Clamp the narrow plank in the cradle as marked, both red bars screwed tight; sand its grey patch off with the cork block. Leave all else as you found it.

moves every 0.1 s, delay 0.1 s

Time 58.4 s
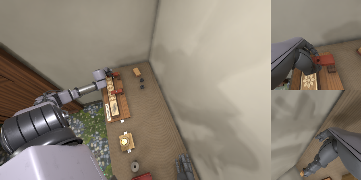C563 R568661233493509599547588496096t515488623i526605624m505606625r484606622l460602603e489643143 L447692386539591515546495411012t515472624i522435625m505455563r488458556l472460551e392625293 E550563

hold
hold
L500501501
L499502501500499499500
L499503501
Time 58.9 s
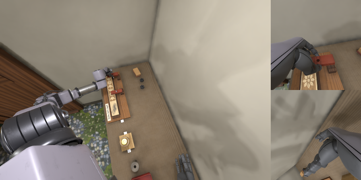C563 R568661233493508599547588496096t515488623i526605624m505606625r484606622l460602603e489643143 L447692386539591516546495411012t515472624i522435625m505455563r488458556l472460551e392625293 E550563

L499504501499499499500
L500505501499499499500
L500505501
L500505500
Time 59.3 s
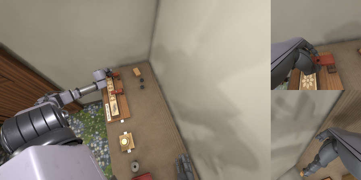C563 R568661233493508599547588496096t515488623i526605624m505606625r484606622l460602603e489643143 L447694387540590515548494412012t515472624i522435625m505455563r488458556l472460551e393626292 E550563

L501505500
L501505500
L500506500
L499506500
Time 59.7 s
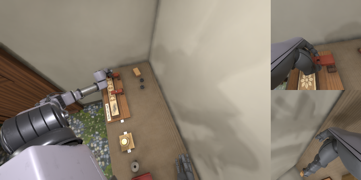C563 R568661233493509599547588496096t515488623i526605624m505606625r484606622l460602603e489643143 L447696387540590515548494412012t515472624i522435625m505455562r488458556l472460551e395628292 E550563

L500506500
L500505500
L500505500
L500505500
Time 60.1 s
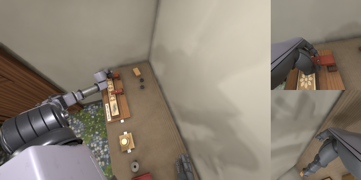C563 R568661233493508599547588496096t515488623i526605624m505606625r484606622l460602603e489643143 L447698386540590515548494412012t515472624i522435625m505455562r488458556l472460551e397630291 E550563

L500506500
L500506500
L500506500
L500505500
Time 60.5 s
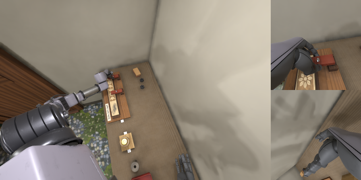C563 R568661233493509599547588496096t515488623i526605624m505606625r484606622l460602603e489643143 L447701386540590515548494412012t515472624i522435625m505455562r488458556l472460551e398631290 E550563

L500505500
L500505500
L500505500
L500505500
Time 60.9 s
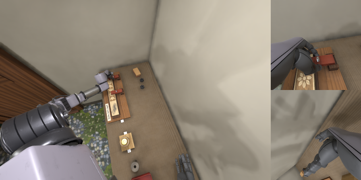C563 R568661233493508599547588496096t515488623i526605624m505606625r484606622l460602603e489643143 L447703387540590515548494412012t515472624i522435625m505455563r488458556l472460551e400633290 E550563

L500500500
hold
L500500500
hold
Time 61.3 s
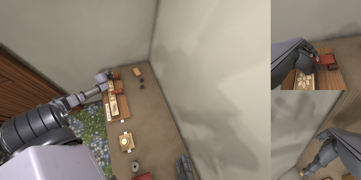C563 R568661233493508599547588496096t515488623i526605624m505606625r484606622l460602603e489643143 L447703387540590515548494412012t515472624i522435625m505455562r488458556l472460551e400633289 E550563

hold
hold
Lt506474491i498525490
Lt502492498i499508498
Lt500501500i500499500
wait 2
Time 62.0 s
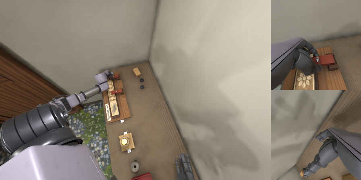C563 R568661233493508599547588496096t515488623i526605624m505606625r484606622l460602603e489643143 L447703387540590515548494412015t515474625i522433626m505455563r488458556l472460551e400633290 E550563

Lt500500499i500500499
Lt500503500i500497500
Lt501508500i501493500m500501504r500501503l500501503
Li501492500m500501506r500501505l501502505
Lt500504500i500496500m500500506r500501505l501502506
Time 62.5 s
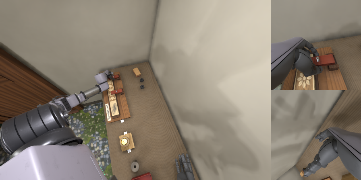C563 R568661233493508599547588496096t515488623i526605624m505606625r484606622l460602603e489643143 L447703387540590515548494412023t515479624i523428625m505455565r488458557l472461552e400633290 E550563

Li500500501m500500506r500501506l500501505
Li500501500m500501505r500501505l500500504
L500499500t500499500i500501500m500501504r500501504
L500495500l500500501
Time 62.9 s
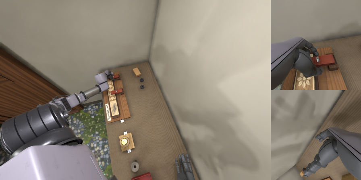C563 R568661233493508599547588496096t515488623i526605624m505606625r484606622l460602603e489643143 L447703387540590515548494412026t515482624i523426626m505456572r489460565l473462559e400633290 E550563

L500488500m500500501
L501478500m500500501
L502472500500501500500t500502500i500498500
L508471500499504501500t500506500i501495500
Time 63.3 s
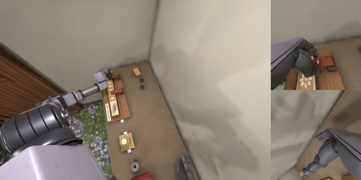C563 R568661233493508599547588496096t515488623i526605624m505606625r484606622l460602603e489643143 L448696386540590516548494412025t515481624i523426626m505456574r489460566l473462559e397630291 E550563

L515477500499507503500t500509500i501491500
L523486500499510504500t500508500
L529494500499513505500
L533500500499515506500
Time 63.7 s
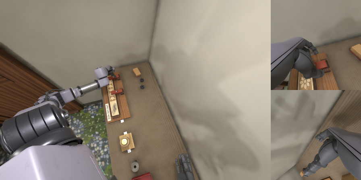C563 R568661233493508599547588496096t515488623i526605624m505606625r484606622l460602603e489643143 L454688386538592510538495408038t515490624i524417626m505456574r489460566l473462559e394625295 E550563

L536502500499516507500
L537503500499516507500
L538503500500517507500
L539503500500518507500
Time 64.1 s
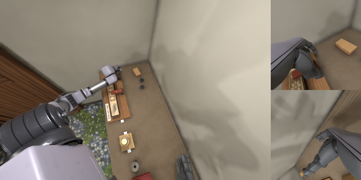C563 R568661233493508599547588496096t515488623i526605624m505606625r484606622l460602603e489643143 L469689386530595501516496401039t515491624i524417626m505456574r489460566l473462559e407634295 E550563

L539503499501518507500
L539502499501518507500
L539503499502518507500
L539503499502517507500
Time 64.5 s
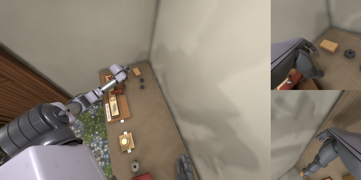C563 R568661233493509599547588496096t515488623i526605624m505606625r484606622l460602603e489643143 L485690386520598495490497401039t515491624i524417626m505456574r489460566l473462559e424640296 E550563

L540503499503517507500
L540502499503518506500
L539503498504518506500
L537504498504517506500
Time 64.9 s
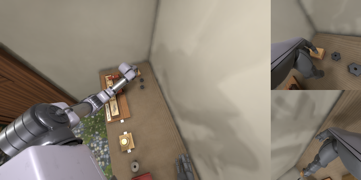C563 R568661233493508599547588496096t515488623i526605624m505606625r484606622l460602603e489643143 L501692386509600495465499406039t515491624i524417626m505456574r489460566l473462559e441642297 E550563

L534506498504515505500
L528509499503512504500
L519511499502509503500
L509510499
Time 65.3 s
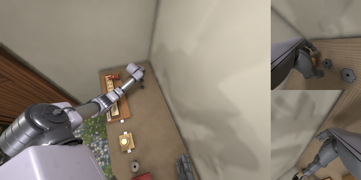C563 R568661233493508599547588496096t515488623i526605624m505606625r484606622l460602603e489643143 L514695386501600499447500415039t515491624i524417626m505456574r489460566l473462559e455641298 E550563

L503507500501502500500
L500504500
L500502500
hold
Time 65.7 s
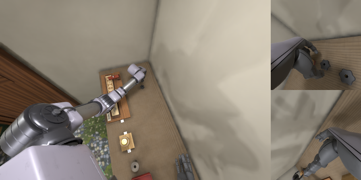C563 R568661233493508599547588496096t515488623i526605624m505606625r484606622l460602603e489643143 L516697385500600500445500417039t515491624i524417626m505456574r489460566l473462559e458641298 E550563

hold
L500503500
L500507500
L500513500
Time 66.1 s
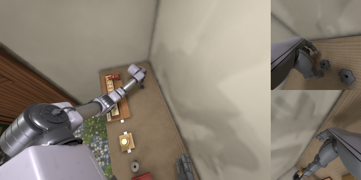C563 R568661233493508599547588496096t515488623i526605624m505606625r484606622l460602603e489643143 L516698385500600500445500417039t515491624i524417626m505456574r489460566l473462559e459641298 E550563

L501518500
L501521500
L501521500t500497500i500502500
L500516500t500494500i499505500
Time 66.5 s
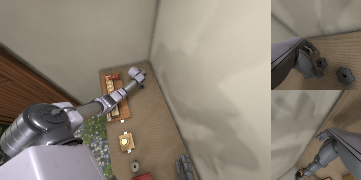C563 R568661233493509599547588496096t515488623i526605624m505606625r484606622l460602603e489643143 L516706385500600500445500417039t515491624i524417626m505456574r489460566l473462559e461640298 E550563

L500510500t500491500i499508500
Lt500490500i499510500
Lt500491500i499511500
L500500500t500491500i499511500
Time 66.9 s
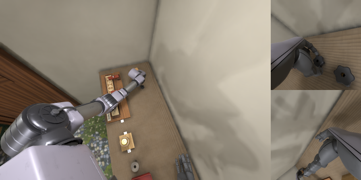C563 R568661233493508599547588496096t515488623i526605624m505606625r484606622l460602603e489643143 L516710385500600500445500417026t515482624i523425626m505456574r489460566l473462559e463639298 E550563

Lt500491500i499511500
Lt501496499i500506498
Lt502482495i498518493m500500497r500500498l500500498
Lt504469489i498529487r500500497
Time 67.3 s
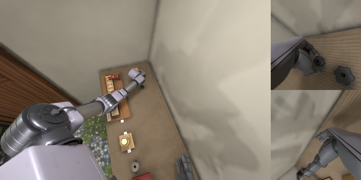C563 R568661233493508599547588496096t515488623i526605624m505606625r484606622l460602603e489643143 L516709386500600500445500417018t514478625i522432627m505456574r489460566l473462559e463639298 E550563

L500500500500501501500t504466487i497532485m500500497l500500497
Lt506465487i497534485m500500497r500500497
L500500500500500500500m500500497r500500497l500500498
L500500500t509466487i497534484m500500497l500500498
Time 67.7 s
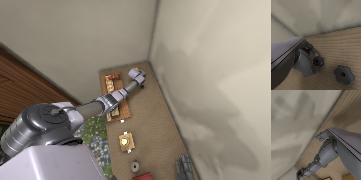C563 R568661233493508599547588496096t515488623i526605624m505606625r484606622l460602603e489643143 L516710385500600500444500417016t511475624i522433625m505456570r489460562l473462556e463639298 E550563

Lm500500497r500500497l500500498
L500499500
L500495500m500500497r500499497l500499498
L500489500
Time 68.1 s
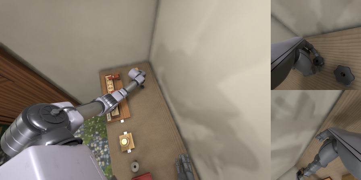C563 R568661233493508599547588496096t515488623i526605624m505606625r484606622l460602603e489643143 L516709385500600500444500417016t512475624i522433626m505456566r489460558l473462554e463639298 E550563

L497480499t509466487m500500497l500499498
L493474496500499500500m500499498r500499499
L483473490500497500500
L474475484500495500500r500499499l500499499
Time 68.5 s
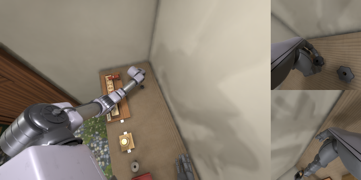C563 R568661233493508599547588496096t515488623i526605624m505606625r484606622l460602603e489643143 L514700384500600500445500416016t513476624i522433626m505456563r488459557l473461552e459641297 E550563

L464482478499494500500
L457486473499493500500
L453489471499492500500
L452490470499491500500
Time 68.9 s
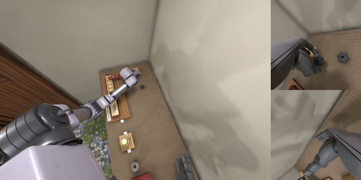C563 R568661233493508599547588496096t515488623i526605624m505606625r484606622l460602603e489643143 L501693376500600500452500412016t513476624i522433626m505455563r488458556l472460551e441646289 E550563

L452490471500491500500
L452489471500492500500
L452490471499492500500t509466487r500499500
L452491472499492500500
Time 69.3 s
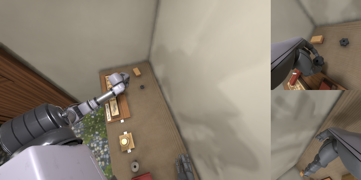C563 R568661233493508599547588496096t515488623i526605624m505606625r484606622l460602603e489643143 L479688362500600500465501406016t513476624i522433626m505455563r488458556l472460551e415644282 E550563

L456493474499492500500
L463496478500493500500
L473501483500495501500
L483506489499497501500
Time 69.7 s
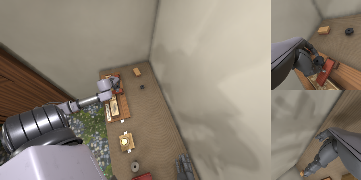C563 R568661233493508599547588496096t515488623i526605624m505606625r484606622l460602603e489643143 L462686351500600501475501403017t515476624i522433626m505455563r488457556l472460551e391631279 E550563

L492509494499499500500
L496508498
L499505500
hold
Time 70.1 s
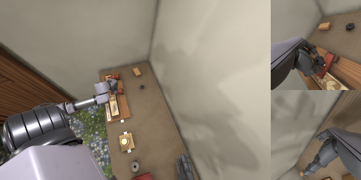C563 R568661233493509599547588496096t515488623i526605624m505606625r484606622l460602603e489643143 L459689349500600500477500403017t515476624i522433626m505455563r488457556l472460551e387628277 E550563

hold
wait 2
L500501500
L500502500
L501503500501499500500
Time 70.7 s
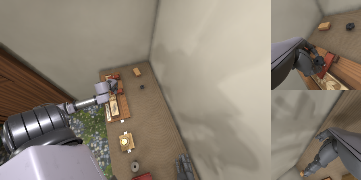C563 R568661233493508599547588496096t515488623i526605624m505606625r484606622l460602603e489643143 L459689349500600500477500403017t515476624i522433626m505455563r488457556l472460551e387628276 E550563

L501504500
L501505500
L500505501
L500505501
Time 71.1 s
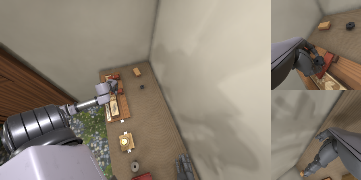C563 R568661233493508599547588496096t515488623i526605624m505606625r484606622l460602603e489643143 L459691349500600500477500403017t515476624i522433626m505455563r488457556l472460551e389630274 E550563

L500506500
L500506500
L500505500
L500505500
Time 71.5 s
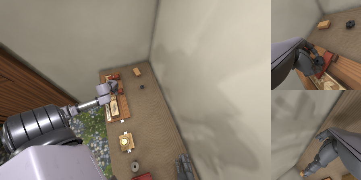C563 R568661233493509599547588496096t515488623i526605624m505606625r484606622l460602603e489643143 L459693349500600501477500403017t515476624i522433626m505455563r488457556l472460551e391632273 E550563

L500505500
L500506500
L500500500
hold
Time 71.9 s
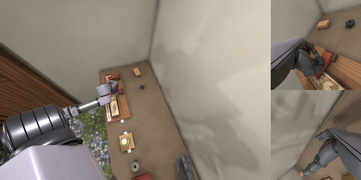C563 R568661233493508599547588496096t515488623i526605624m505606625r484606622l460602603e489643143 L459695349500600501477501403017t515477624i522434625m505455563r488457556l472460551e392633272 E550563

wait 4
L499500500t504476493i498523492
Lt501494499i499506499
L499499500t500501500i500499500
hold
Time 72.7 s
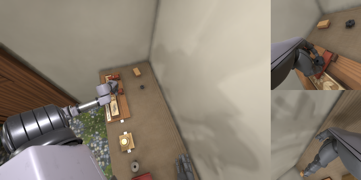C563 R568661233493508599547588496096t515488623i526605624m505606625r484606622l460602603e489643143 L459694349500600500477500403018t515477624i522433626m505455563r488457556l472460551e391633272 E550563

Lt500501500
L500500500i500500499
Lt500503500i500497500
Lt500507500i500493500m500501504r500502504l500501503
Lt500508500i501490500m500502507r500501505l501502505
Lt500507500i501492500m500502507r500501505l501502506
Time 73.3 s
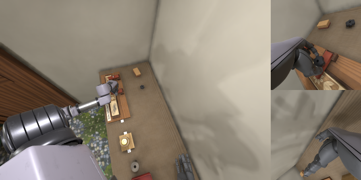C563 R568661233493508599547588496096t515488623i526605624m505606625r484606622l460602603e489643143 L459694349500600501477500403023t515480624i523429626m505455563r488457556l472460551e391633272 E550563

Lm500500506r500501505l500501505
Lt500501500m500499504r500501505
Lm500499503r500501504l500500502
hold
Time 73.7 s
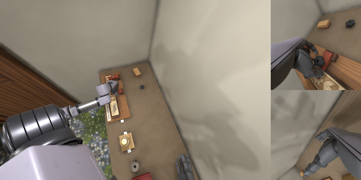C563 R568661233493508599547588496096t515488623i526605624m505606625r484606622l460602603e489643143 L459694349500600501477500403035t515488624i523420626m505457572r489459564l473462558e391633272 E550563

Lm500500501l500500501
hold
L499501500
L494501498
L492501495
L496501493
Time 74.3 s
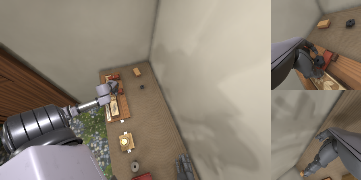C563 R568661233493508599547588496096t515488623i526605624m505606625r484606622l460602603e489643143 L458694349500600501477500403034t515488624i523420626m505457574r489460566l473462559e390632272 E550563

L503500493
L507500492
L508500489
L508501483
